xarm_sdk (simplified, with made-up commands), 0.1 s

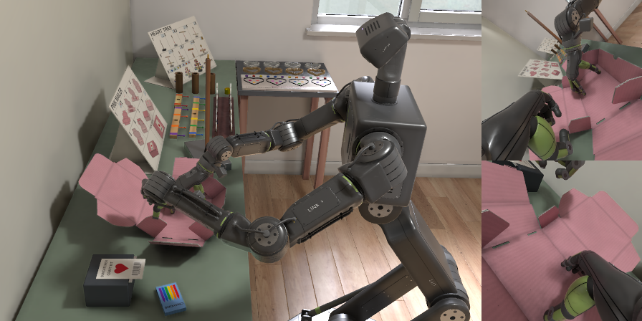R 563 -46 803, 0 0 -100, 92 39 0, 86, tips 15 -2 125, 21 99 126, 4 98 125, -12 99 122, -28 99 105. L 614 135 914, 27 -18 -95, -14 97 -22, 13, tips 17 -27 106, 18 -67 108, 6 -43 74, -10 -40 65, -22 -39 59. Base. Camera 263 1307 1755, 9 -87 -49, -99 -12 4
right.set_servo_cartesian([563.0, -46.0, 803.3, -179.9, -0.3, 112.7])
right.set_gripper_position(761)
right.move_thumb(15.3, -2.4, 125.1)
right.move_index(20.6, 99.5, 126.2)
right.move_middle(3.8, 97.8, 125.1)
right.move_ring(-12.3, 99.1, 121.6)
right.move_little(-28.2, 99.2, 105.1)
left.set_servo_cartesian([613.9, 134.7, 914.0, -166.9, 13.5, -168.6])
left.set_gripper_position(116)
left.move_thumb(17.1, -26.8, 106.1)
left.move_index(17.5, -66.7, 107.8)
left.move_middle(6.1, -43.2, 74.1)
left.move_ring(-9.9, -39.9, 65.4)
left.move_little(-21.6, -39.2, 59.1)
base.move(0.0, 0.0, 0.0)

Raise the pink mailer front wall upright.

right.set_servo_cartesian([563.2, -46.4, 790.3, -180.0, -0.3, 112.5])
right.set_gripper_position(776)
right.move_thumb(15.4, -4.2, 124.4)
right.move_index(20.5, 99.2, 125.0)
right.move_middle(3.8, 98.8, 125.1)
right.move_ring(-12.4, 99.4, 121.6)
right.move_little(-28.2, 99.2, 105.3)
left.set_servo_cartesian([633.5, 117.4, 912.7, -170.5, 14.3, -170.5])
left.set_gripper_position(135)
left.move_thumb(17.0, -25.4, 106.6)
left.move_index(17.1, -68.3, 107.3)
left.move_middle(6.1, -43.3, 74.7)
left.move_ring(-9.9, -40.0, 65.7)
left.move_little(-21.4, -39.2, 59.4)
base.move(0.0, -0.1, 0.0)
